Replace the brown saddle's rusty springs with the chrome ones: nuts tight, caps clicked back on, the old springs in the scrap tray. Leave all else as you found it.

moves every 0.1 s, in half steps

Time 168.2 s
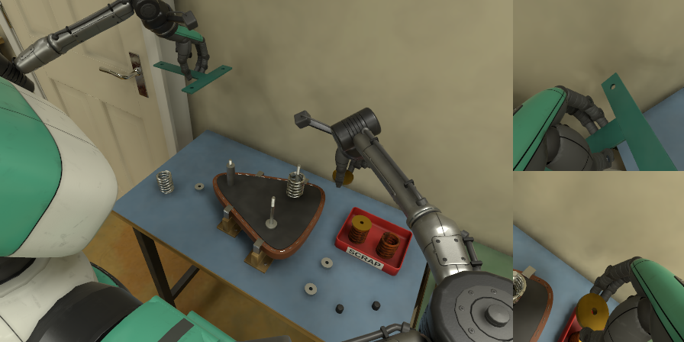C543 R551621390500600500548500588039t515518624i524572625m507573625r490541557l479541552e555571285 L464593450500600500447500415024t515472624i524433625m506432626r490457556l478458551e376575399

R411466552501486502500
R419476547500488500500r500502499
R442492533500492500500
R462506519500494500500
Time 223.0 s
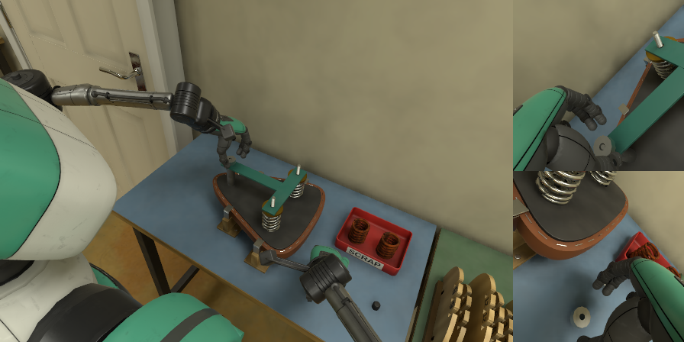C543 R535660345500600500533500594060t515509624i524584625m506584625r490540566l479539560e552592242 L489629408500600500430500429041t521482625i523426625m506425626r490460566l479461560e387584401

L488502492t494506500
Lt495499500
Lt497496500
hold
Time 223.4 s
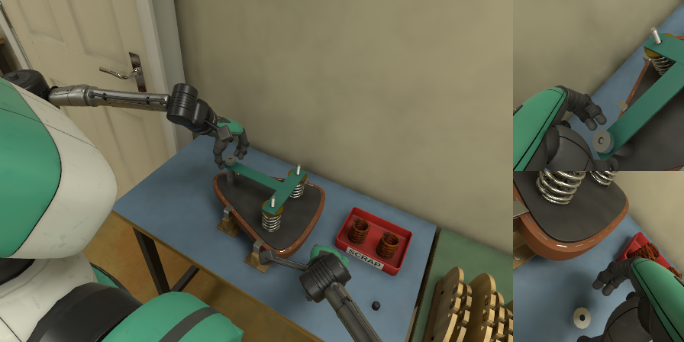C543 R535660345500600500533500594060t515509624i524584625m506584625r490540566l479539560e552592242 L488629407500600500430500429043t516484625i523426625m506425626r490460566l479461560e385585401

Lt499497500
L504498505
L509498512
L506498526e500494500
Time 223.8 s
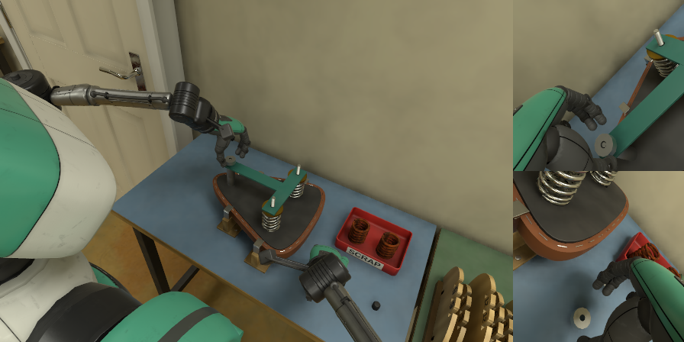C543 R535660345500600500533500594060t515509624i524584625m506584625r490540566l479539560e552592242 L489629409500600500430500429041t515481625i523426625m506425626r490460566l479461560e386585401

L501500536
L507500540
L522502534t499493499
L535500518t501491499
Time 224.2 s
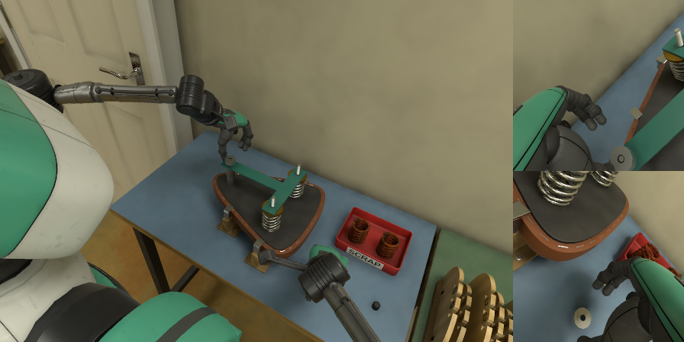C543 R535660345500600500533500594060t515509624i524584625m506584625r490540566l479539560e552592242 L492629416500600500430500429045t511486625i523426625m506425626r490460566l479461560e388584401

L544500498t504490499
L545500474t506492499
L537500453t508496500
L502500445t504501500e508492499
